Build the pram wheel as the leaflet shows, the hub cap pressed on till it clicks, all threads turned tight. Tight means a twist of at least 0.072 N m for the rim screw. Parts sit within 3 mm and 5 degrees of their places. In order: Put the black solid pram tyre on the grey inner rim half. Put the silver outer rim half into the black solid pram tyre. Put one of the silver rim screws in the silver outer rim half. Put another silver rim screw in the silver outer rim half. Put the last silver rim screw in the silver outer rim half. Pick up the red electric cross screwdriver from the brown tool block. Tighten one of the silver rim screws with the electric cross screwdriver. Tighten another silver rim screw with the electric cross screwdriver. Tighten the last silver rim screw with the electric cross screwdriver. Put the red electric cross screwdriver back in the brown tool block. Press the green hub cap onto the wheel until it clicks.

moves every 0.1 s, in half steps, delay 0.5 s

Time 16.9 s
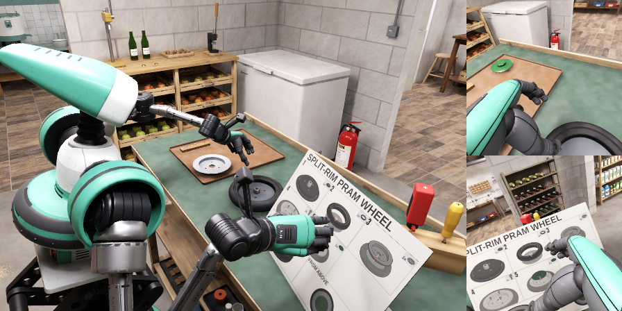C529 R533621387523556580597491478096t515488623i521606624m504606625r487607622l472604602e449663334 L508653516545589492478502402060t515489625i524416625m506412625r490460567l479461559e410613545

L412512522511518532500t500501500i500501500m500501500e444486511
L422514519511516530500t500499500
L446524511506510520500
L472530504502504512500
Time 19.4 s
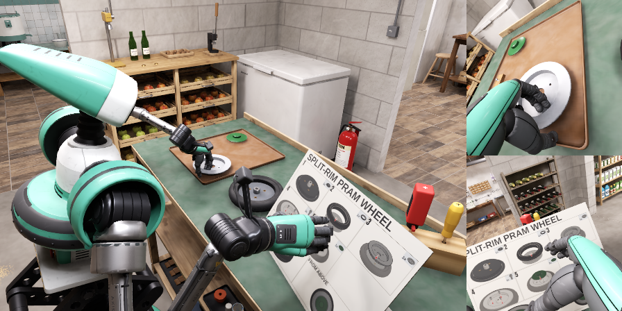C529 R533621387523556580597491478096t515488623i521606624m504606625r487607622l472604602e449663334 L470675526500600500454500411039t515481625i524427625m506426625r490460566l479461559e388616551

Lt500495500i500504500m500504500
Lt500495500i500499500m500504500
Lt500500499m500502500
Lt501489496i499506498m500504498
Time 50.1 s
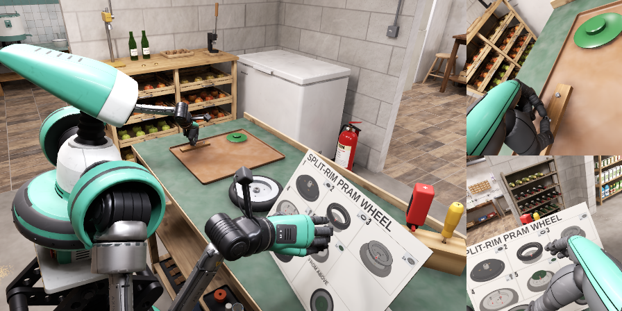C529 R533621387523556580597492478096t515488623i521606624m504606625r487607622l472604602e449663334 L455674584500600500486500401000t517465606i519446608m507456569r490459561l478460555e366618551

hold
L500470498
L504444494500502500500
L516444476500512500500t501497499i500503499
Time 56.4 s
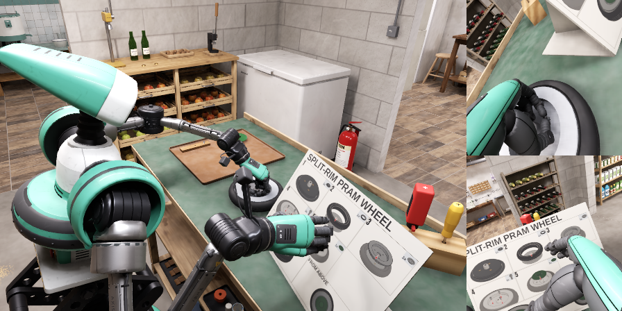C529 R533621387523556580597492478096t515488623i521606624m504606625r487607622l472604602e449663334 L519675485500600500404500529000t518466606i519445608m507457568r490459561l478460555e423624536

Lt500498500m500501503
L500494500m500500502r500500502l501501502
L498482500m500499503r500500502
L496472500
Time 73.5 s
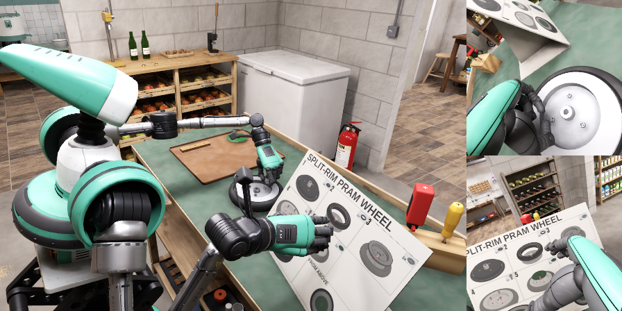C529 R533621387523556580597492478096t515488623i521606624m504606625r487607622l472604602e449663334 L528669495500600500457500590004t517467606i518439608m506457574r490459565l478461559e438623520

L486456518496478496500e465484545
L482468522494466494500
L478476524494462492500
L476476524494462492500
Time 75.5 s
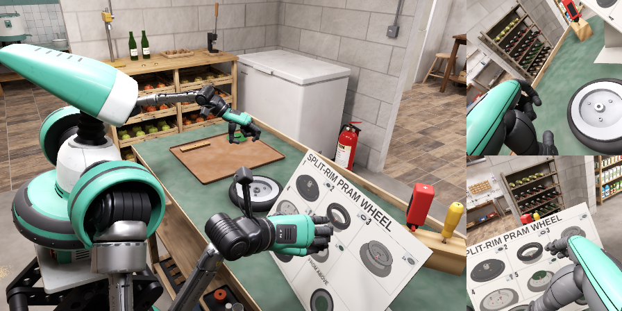C529 R533621387523556580597491478096t515488623i521606624m504606625r487607622l472604602e449663334 L510638516526597497404526513028t516483607i516423608m506457574r490460566l478461559e396613550

L476490522494466486500
L476490524494464486500
L476490524494464486500
L476490524496464486500
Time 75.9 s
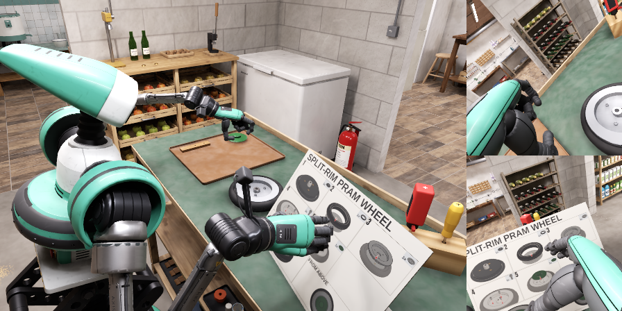C529 R533621387523556580597491478096t515488623i521606624m504606625r487607622l472604602e449663334 L505636521535594501407535487028t516483607i516423608m506457574r490460566l478461559e388613551

L476492524496466486500
L476490522496466486500
L476490522496464486500
L478490522496464486500e504498500
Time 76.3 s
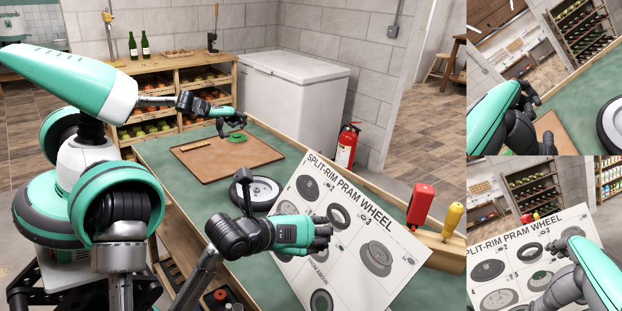C529 R533621387523556580597492478096t515488623i521606624m504606625r487607622l472604602e449663334 L500633527544590507418543463028t516483607i516423608m506457574r490460566l478461559e383615552

L478492524494464486500
L482492518496472490500
L490498508498486496500
hold
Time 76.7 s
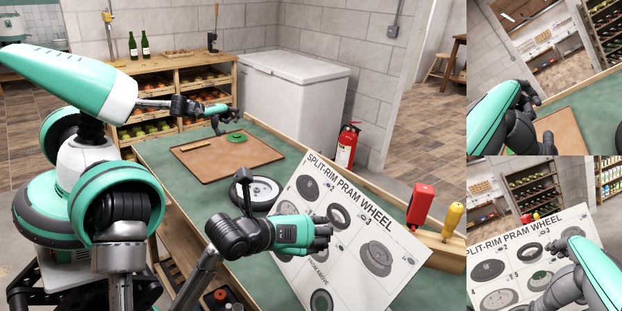C529 R533621387523556580597491478096t515488623i521606624m504606625r487607622l472604602e449663334 L496631532550585516434549443028t516483607i516423608m506457574r490460566l478461559e382616552

hold
hold
B500501500
B500505500
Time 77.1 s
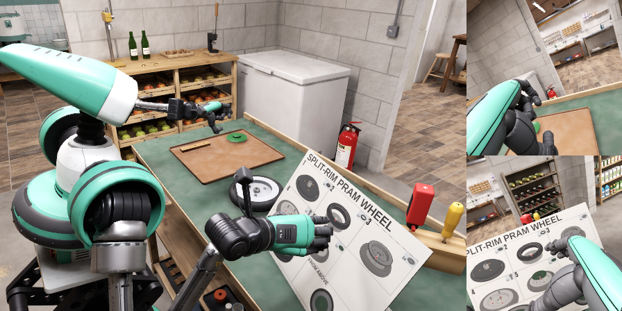C529 R533621387523556580597491478096t515488623i521606624m504606625r487607622l472604602e449663334 L492630536553582523450552431028t516483607i516423608m506457574r490460566l478461559e382616552

B499512499
L498500504 B499519499
B498525499
B498531499
B497537498
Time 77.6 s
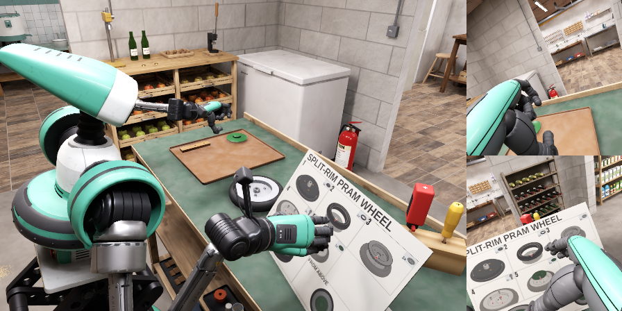C529 R533621387523556580597492478096t515488623i521606624m504606625r487607622l472604602e449663334 L492630536552582524450552431028t516483607i516423608m506457574r490460566l478461559e382616552

B497542498
B497547497
B497552497
B496557497
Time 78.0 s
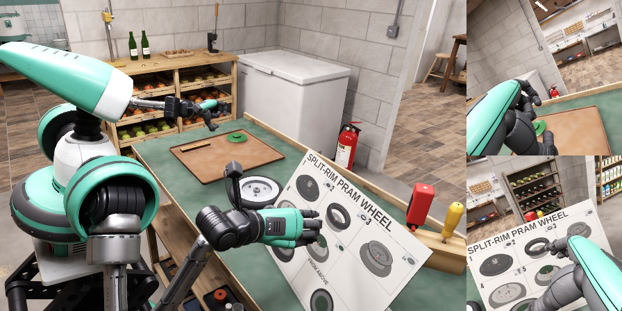C529 R527621395523556580597492478096t515488623i521606624m504606625r487607622l472604602e442663342 L487630544552582523449552431028t516483607i516423608m506457574r490460566l478461559e376616560

B496560497
B496563497
B496565497
B495568497
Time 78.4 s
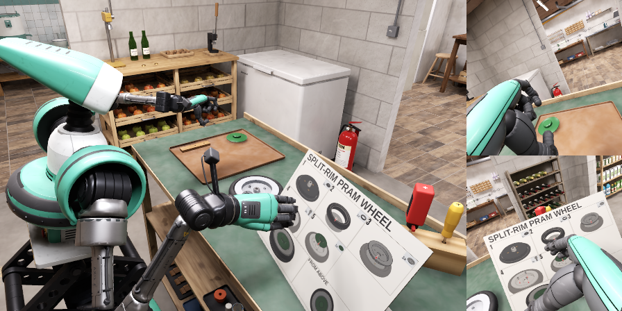C529 R515621408524556579597492477096t515488623i521606624m504606625r487607622l472604602e430663356 L476630558552582523449552432028t516483607i516423608m506457574r490460566l478461559e366616575

B495569497
B495569497
B496568497
B496568496
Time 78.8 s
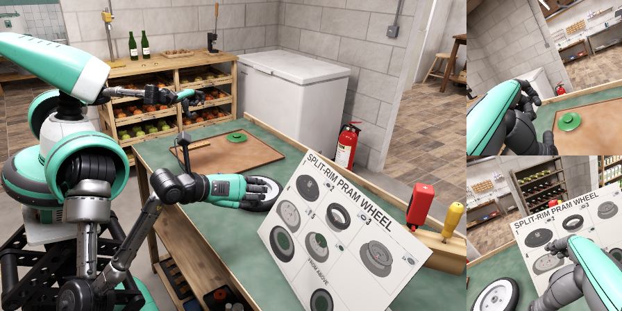C529 R499621428524556579597492476096t515488623i521606624m504606625r487607622l472604602e414663376 L461630577553582522448552432028t516483607i516423608m506457574r490460566l478461559e351616596

B496567496
B496565497
B496562497
B496558497
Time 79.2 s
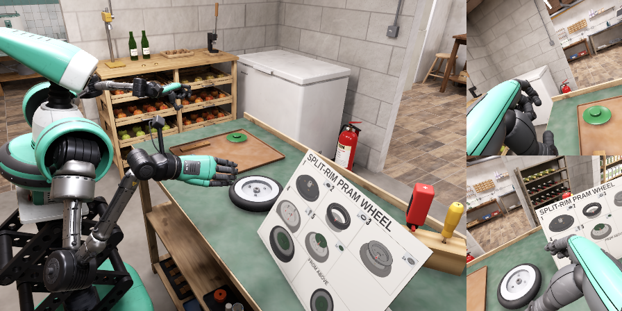C529 R481621449525556579597491475096t515488623i521606624m504606625r487607622l472604602e396663398 L445630599553582522448552432028t516483607i516423608m506457574r490460566l478461559e335616618

B496554497
B496550498
B497546498
B497541498
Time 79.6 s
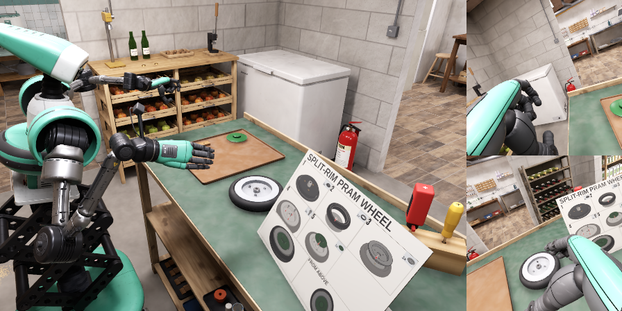C529 R465621470526556579596491475096t515488623i521606624m504606625r487607622l472604602e379663419 L430630620553582521447552433028t516483607i516423608m506457574r490460566l478461559e321616640

B498535498
B498528499
B499522499
B499516499
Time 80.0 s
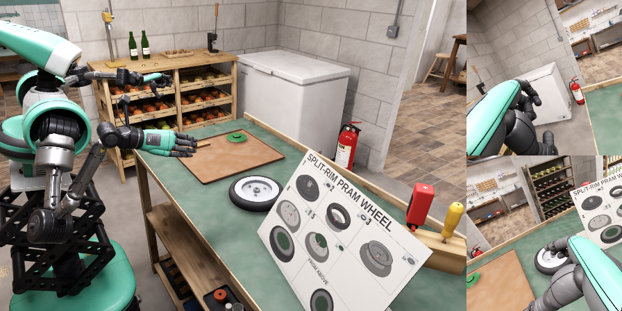C529 R452621486526556578596491474096t515488623i521606624m504606625r487607622l472604602e366663436 L418630636553582521447552433028t516483607i516423608m506457574r490460566l478461559e309616657

B499510499
hold
B500503495
B500507489
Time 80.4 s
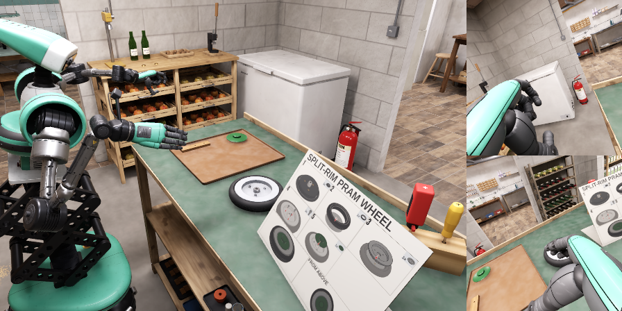C529 R445621495527556578596491473096t515488623i521606624m504606625r487607622l472604602e358663446 L412630646553582521446552433028t516483607i516423608m506457574r490460566l478461559e303616667

B500513481
B500517475
B500521467
B500526461
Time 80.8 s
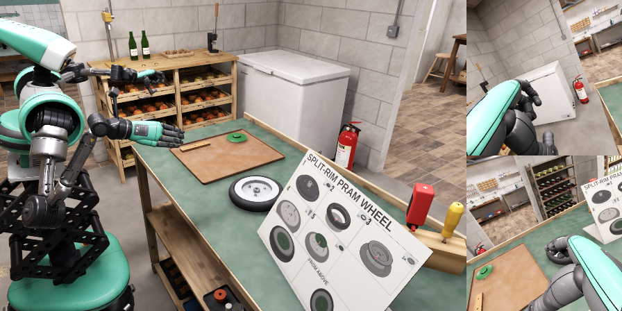C529 R443621497527556578596491473096t515488623i521606624m504606625r487607622l472604602e356663448 L411630647554582521446552434028t516483607i516423608m506457574r490460566l478461559e302616669

B500530454
B501534448
B501538442
B501542437
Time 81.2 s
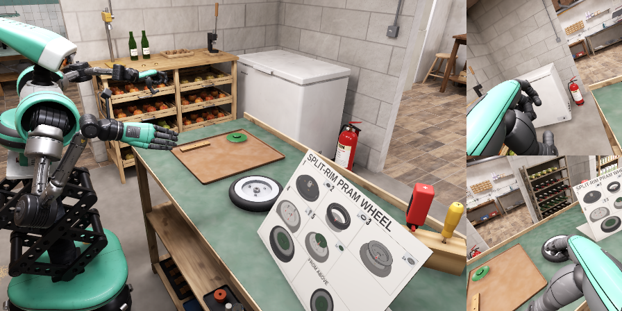C529 R436621493532556576594491466096t515488623i521606624m504606625r487607622l472604602e346663450 L415630646555582517442552438028t516483607i516423608m506457574r490460566l478461559e307616675

B501545432
B502547427
B502550423
B502553420
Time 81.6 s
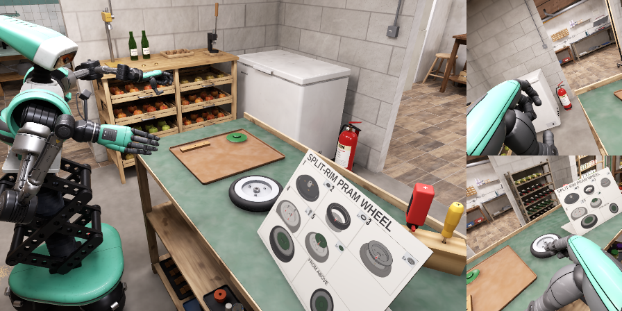C529 R422621486543556571588492453096t515488623i521606624m504606625r487607622l472604602e327663458 L422630641557582509433552447028t516483607i516423608m506457574r490460566l478461559e320616686

B502555417
B503556414
B503558412
B503559411
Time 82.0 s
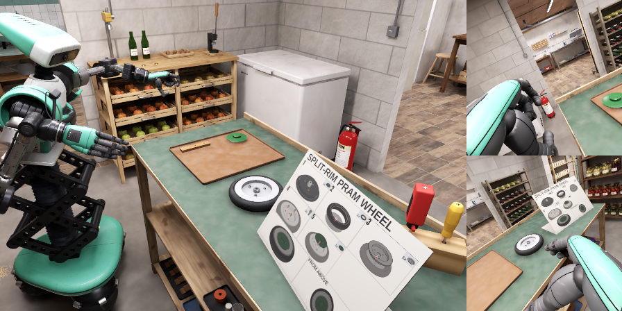C529 R400621481557556560577491436096t515488623i521606624m504606625r487607622l472604602e301663472 L431630632557582497424552462028t516483607i516423608m506457574r490460566l478461559e341616697

B503559411
B503559410
B503559410
B503558411
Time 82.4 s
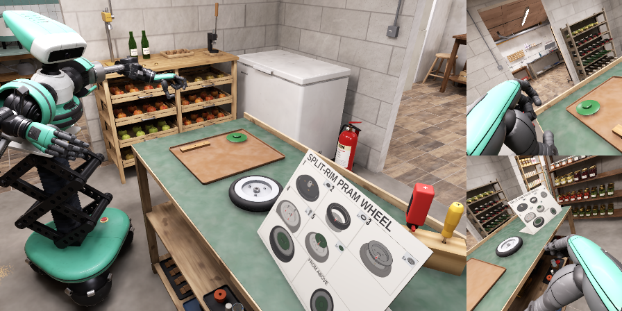C529 R372621481570556545559491420096t515488623i521606624m504606625r487607622l472604602e274663497 L440630620555582483417552481028t516483607i516423608m506457574r490460566l478461559e368616705

B502557414
B502555416
B502554418
B502552421
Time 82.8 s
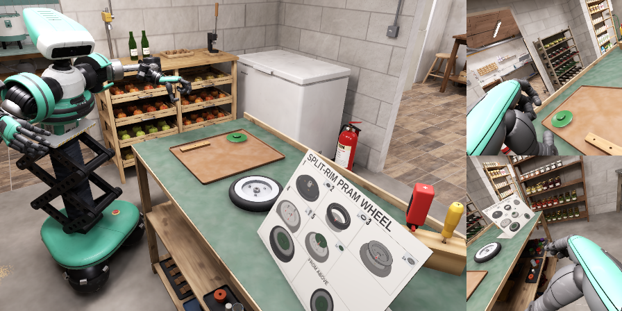C529 R345621489579556526536491407096t515488623i521606624m504606625r487607622l472604602e254663528 L445630606549582470415552503028t516483607i516423608m506457574r490460566l478461559e397616706

B502549425
B502546429
B501544434
B501540439
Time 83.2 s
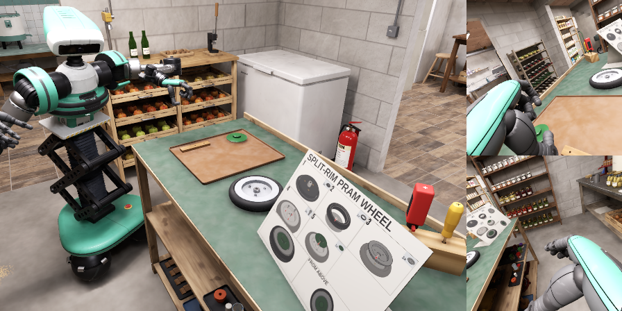C529 R321621502583556506513491401096t515488623i521606624m504606625r487607622l472604602e242663562 L447630591540582459418552523028t516483607i516423608m506457574r490460566l478461559e424616700

B501536445
B501532451
B500529457
B500524463
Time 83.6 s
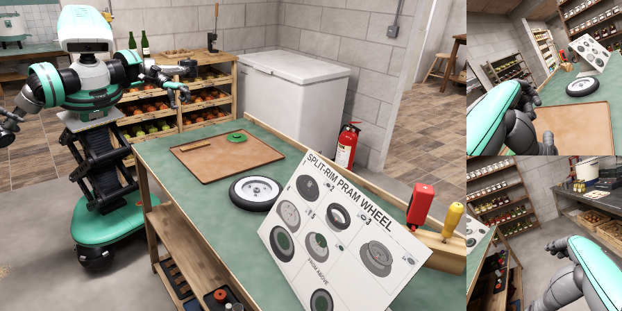C529 R305621517582556489493491401096t515488623i521606624m504606625r487607622l472604602e239663592 L446630578531582452424552540028t516483607i516423608m506457574r490460566l478461559e446616689

B500520470
B500515477
B500511484
B500506491
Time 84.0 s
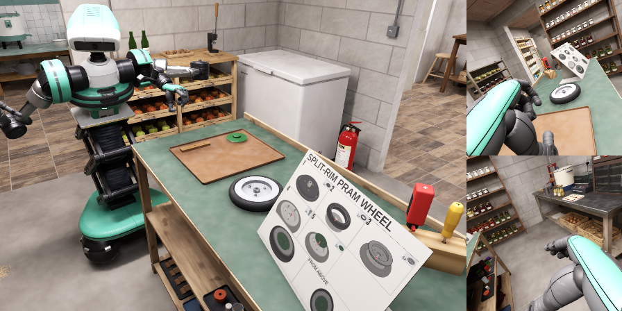C529 R295621529580556477478491403096t515488623i521606624m504606625r487607622l472604602e241663613 L443630570523582448431552550028t516483607i516423608m506457574r490460566l478461559e459616680

B500503497
B499505500
B499512501
B500519501
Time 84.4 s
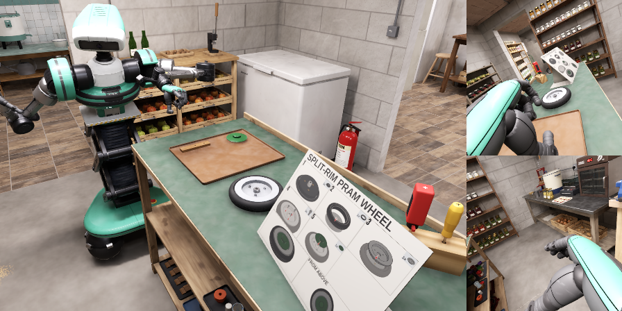C529 R291621536578556472471491405096t515488623i521606624m504606625r487607622l472604602e243663623 L442630566520582446435552555028t516483607i516423608m506457574r490460566l478461559e465616674

B500525501
B500532501
B500538500
B500543500
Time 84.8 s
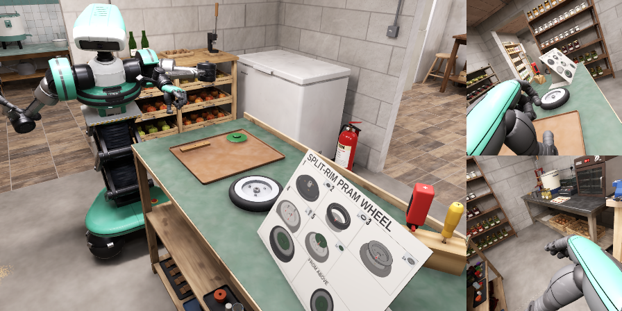C529 R291621537578556471471492405096t515488623i521606624m504606625r487607622l472604602e245663625 L442630566520582446435552556028t516483607i516423608m506457574r490460566l478461559e468616675

B499549501
B499554501
B499558501
B500562501
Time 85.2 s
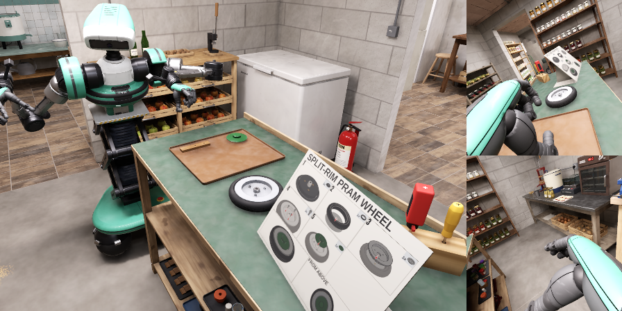C529 R303621543578556472471492405096t515488623i521606624m504606625r487607622l472604602e256663631 L454630573520582446435552555028t516483607i516423608m506457574r490460566l478461559e479616682

B500565501
B499567501
B499569501
B499571501
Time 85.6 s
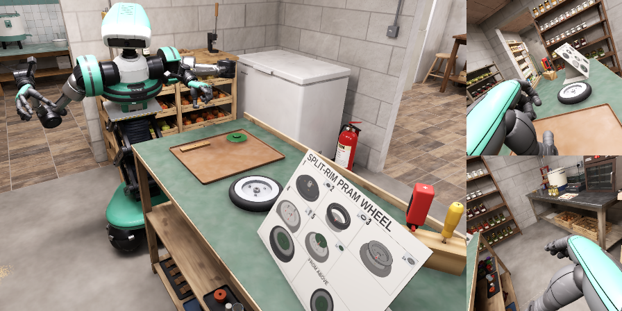C529 R322621555578556472471491405096t515488623i521606624m504606625r487607622l472604602e274663642 L473630584520582446435552555028t516483607i516423608m506457574r490460566l478461559e497616693

B499572501
B499572501
B500571501
B500570501
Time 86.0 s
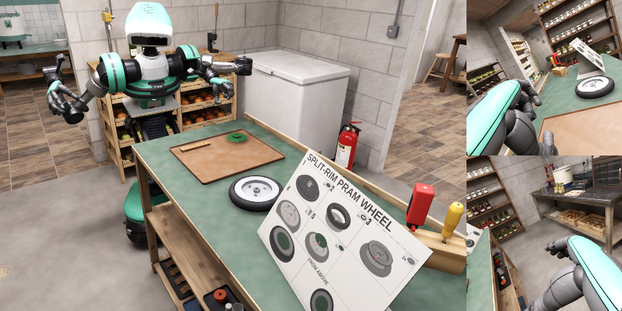C529 R346621568578556472472492404096t515488623i521606624m504606625r487607622l472604602e298663656 L497630599520582446435552555028t516483607i516423608m506457574r490460566l478461559e520616707

B499568501
B499566501
B499562501
B500558501
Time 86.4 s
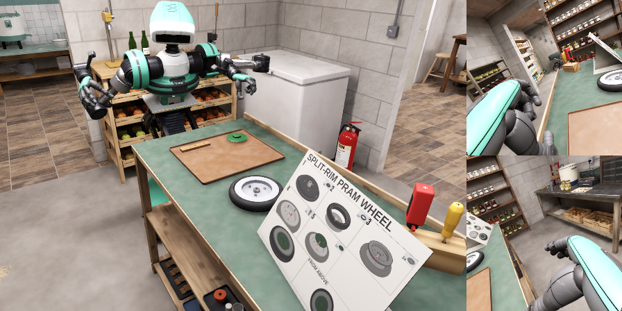C529 R371621584578556472472491404096t515488623i521606624m504606625r487607622l472604602e323663671 L522630614520582446434552555028t516483607i516423608m506457574r490460566l478461559e546616723

B500554501
B500550501
B499544500
B499538500
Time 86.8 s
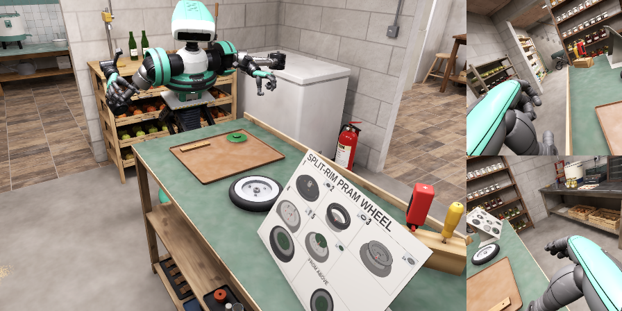C529 R395621598578556472472491404096t515488623i521606624m504606625r487607622l472604602e347663685 L546630629520582446434552555028t516483607i516423608m506457574r490460566l478461559e569616737

B500532501
B500526501
B500520500
B500513500
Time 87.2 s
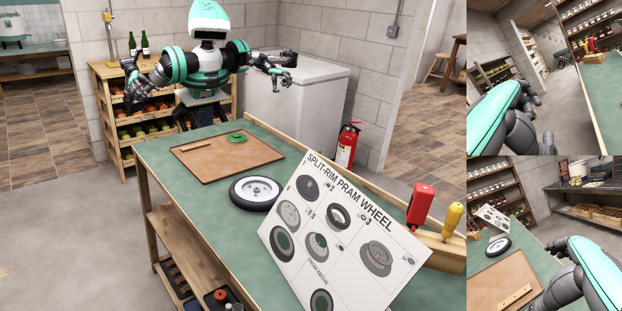C529 R413621608578556472472491404096t515488623i521606624m504606625r487607622l472604602e365663695 L564630639520582446434552554028t516483607i516423608m506457574r490460566l478461559e586616748

B500506500
hold
hold
hold
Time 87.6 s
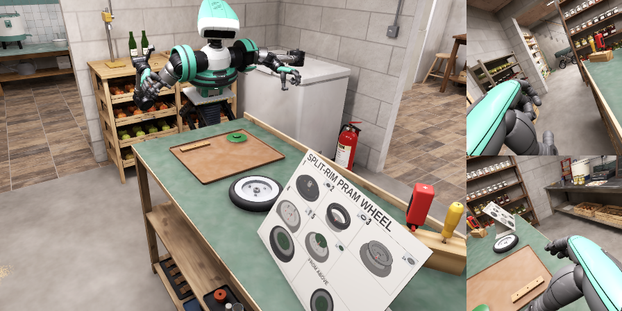C529 R423621614578556473472491404096t515488623i521606624m504606625r487607622l472604602e374663701 L574630645520582446434552554028t516483607i516423608m506457574r490460566l478461559e596616754

hold
hold
B500502497
B500506489
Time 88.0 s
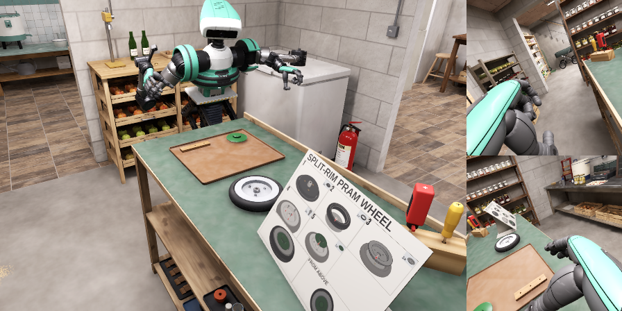C529 R424621615578556473472492404096t515488623i521606624m504606625r487607622l472604602e376663702 L575630646520582446434552554028t516483607i516423608m506457574r490460566l478461559e597616755

B500511480
B499517471
B499523463
B500528454
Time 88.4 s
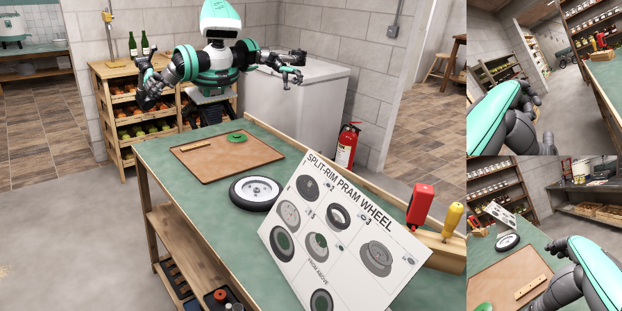C529 R424621615578556472472492404096t515488623i521606624m504606625r487607622l472604602e376663702 L575630646520582446434552555028t516483607i516423608m506457574r490460566l478461559e598616755

B501532446
B501536438
B500539432
B501543426
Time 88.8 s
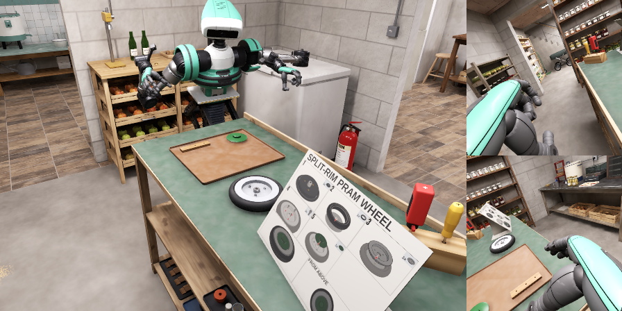C529 R419621622576556467465492407096t515488623i521606624m504606625r487607622l472604602e378663713 L572630641516582445439552560028t516483607i516423608m506457574r490460566l478461559e603616748

B501546422
B501548418
B501550415
B502551413
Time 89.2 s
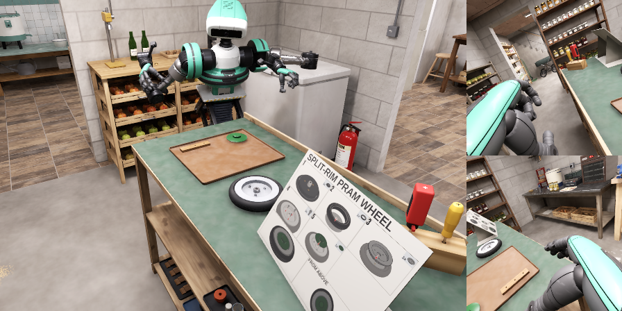C529 R410621639569556454450492414096t515488623i521606624m504606625r487607622l472604602e385663735 L564630632506582443450552569028t516483607i516423608m506457574r490460566l478461559e613616732

B502551413
B502551413
B502551414
B501549417
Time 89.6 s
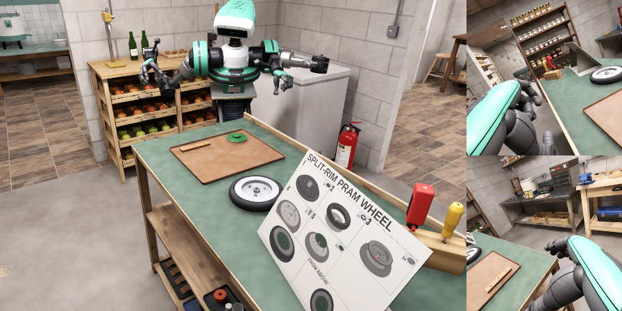C529 R404621664557556439431491428096t515488623i521606624m504606625r487607622l472604602e401663764 L552630622493582443467552579028t516483607i516423608m506457574r490460566l478461559e622616708

B501547420
B501544424
B501541430
B500537437
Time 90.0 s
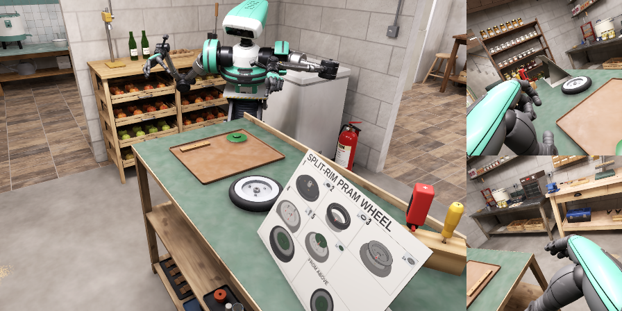C529 R403621692540556427416491447096t515488623i521606624m504606625r487607622l472604602e425663789 L536630615479582447487552585028t516483607i516423608m506457574r490460566l478461559e626616681

B500534443
B500529450
B500524458
B500519467
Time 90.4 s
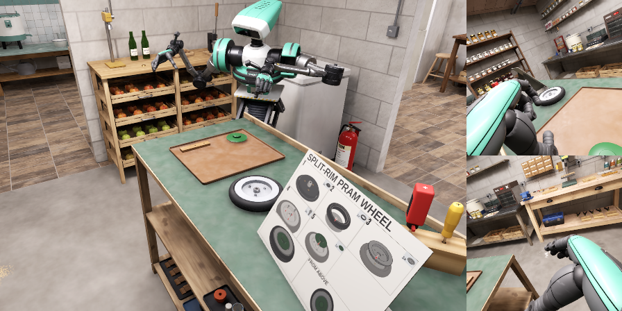C529 R408621716523556421406491467096t515488623i521606624m504606625r487607622l472604602e451663806 L522630612468582452506552585028t516483607i516423608m506457574r490460566l478461559e623616657

B500514477
B500509486
B500505494
B502509499
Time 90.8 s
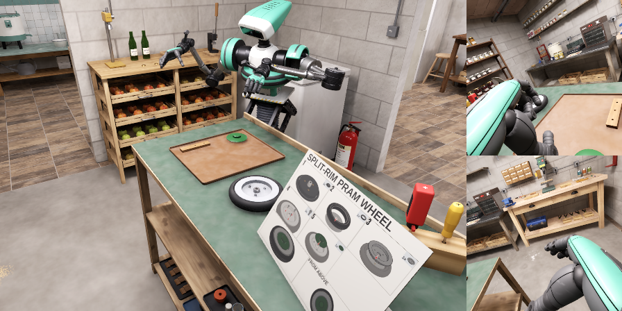C529 R415620731511556418402491481096t515488623i521606624m504606625r487607622l472604602e470663814 L512630611462582458518552584028t516483607i516423608m506457574r490460566l478461559e619616641

B505520501
B509533500
B513545500
B516554500
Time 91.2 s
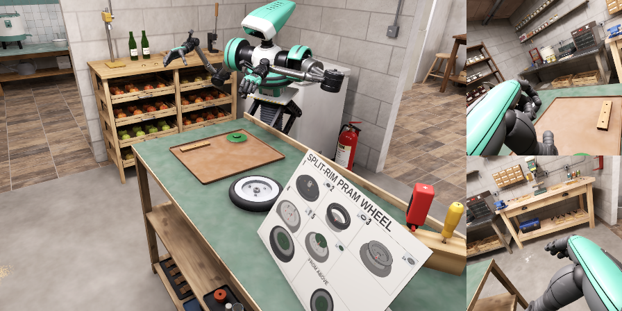C529 R417621735507556418401491486096t515488623i521606624m504606625r487607622l472604602e476663815 L508630611460582459522552583028t516483607i516423608m506457574r490460566l478461559e617616636

B517561499
B517563499
B517564499
B517561500
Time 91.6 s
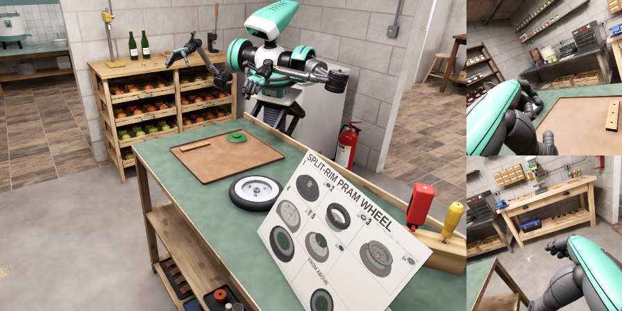C529 R425621726507556417401492485096t515488623i521606624m504606625r487607622l472604602e484663806 L516630602460582459522552582028t516483607i516423608m506457574r490460566l478461559e625616626

B516555500
B513546500
B510536499
B506523499
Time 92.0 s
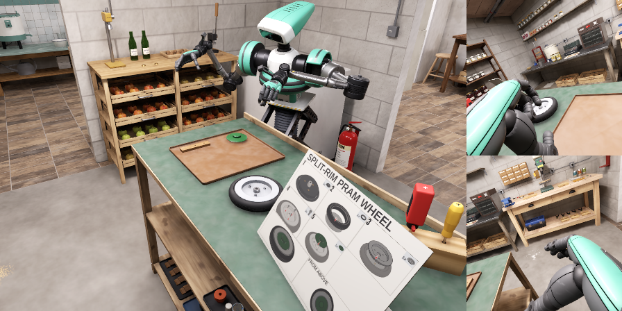C529 R442621706507556418401491486096t515488623i521606624m504606625r487607622l472604602e502663786 L533630581460582459522552582028t516483607i516423608m506457574r490460566l478461559e642616606

B503511500
B504508500
B509515500
B515527500
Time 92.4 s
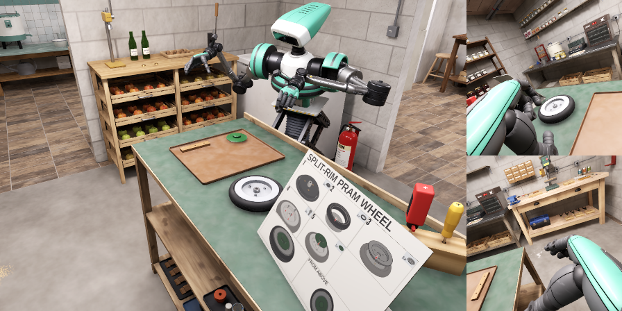C529 R455621690507556418401491486096t515488623i521606624m504606625r487607622l472604602e515663770 L546630565459582460522552583028t516483607i516423608m506457574r490460566l478461559e654616590

B520537500
B525546500
B529553499
B531557499
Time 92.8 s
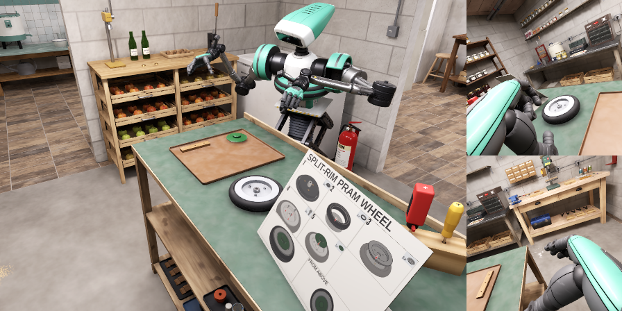C529 R457621687507556417401492486096t515488623i521606624m504606625r487607622l472604602e518663765 L548629563460582459523552582028t516483607i516423608m506457574r490460566l478461559e657616585

B532559499
B533560500
B532559499
B529554499
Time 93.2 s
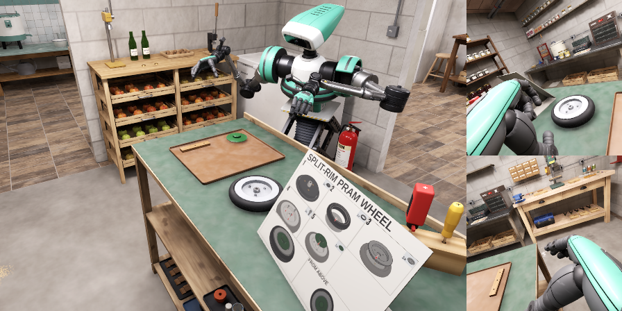C529 R467621668507556417401491486096t515488623i521606624m504606625r487607622l472604602e527663747 L558630543459582459523552582028t516483607i516423608m506457574r490460566l478461559e666616567

B526548500
B522540500
B516530500
B510519500
